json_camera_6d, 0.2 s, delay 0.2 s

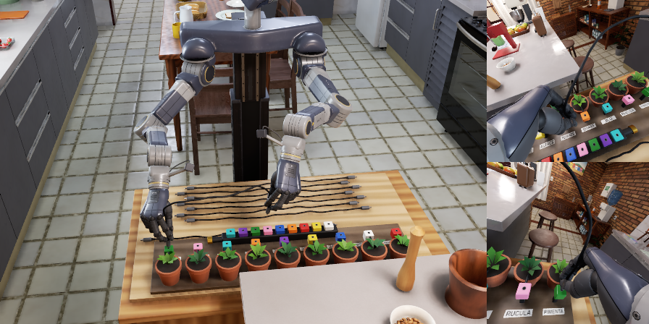R -216 214 1425, 25 92 32, -28 38 -88, 0, tips 16 39 124, 23 49 125, 6 55 126, -10 41 60, -21 40 55. L 77 120 1430, -37 76 54, -12 -61 78, 0, tips 15 -38 125, 23 -47 124, 6 -54 127, -10 -42 58, -22 -41 52. Base. Camera 1125, -2 -83 -56
{"right": {"position": [-0.216, 0.214, 1.425], "rotation": [0.928, -0.128, -0.351, -0.281, 0.380, -0.881], "gripper": 0.000, "thumb": [0.016, 0.039, 0.124], "index": [0.023, 0.049, 0.125], "middle": [0.006, 0.055, 0.126], "ring": [-0.010, 0.041, 0.060], "little": [-0.021, 0.040, 0.055]}, "left": {"position": [0.077, 0.120, 1.430], "rotation": [-0.920, -0.226, -0.320, -0.121, -0.613, 0.781], "gripper": 0.000, "thumb": [0.015, -0.038, 0.125], "index": [0.023, -0.047, 0.124], "middle": [0.006, -0.054, 0.127], "ring": [-0.010, -0.042, 0.058], "little": [-0.022, -0.041, 0.052]}, "base": [0.000, 0.000, 0.000]}

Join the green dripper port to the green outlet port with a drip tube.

{"right": {"position": [-0.216, 0.218, 1.429], "rotation": [0.928, -0.128, -0.351, -0.281, 0.379, -0.881], "gripper": 0.000, "thumb": [0.015, 0.044, 0.123], "index": [0.023, 0.046, 0.124], "middle": [0.006, 0.051, 0.124], "ring": [-0.010, 0.041, 0.060], "little": [-0.021, 0.040, 0.055]}, "left": {"position": [0.077, 0.120, 1.430], "rotation": [-0.920, -0.226, -0.320, -0.121, -0.613, 0.781], "gripper": 0.000, "thumb": [0.016, -0.049, 0.122], "index": [0.022, -0.045, 0.123], "middle": [0.006, -0.047, 0.123], "ring": [-0.010, -0.043, 0.057], "little": [-0.021, -0.041, 0.052]}, "base": [0.000, 0.000, 0.000]}
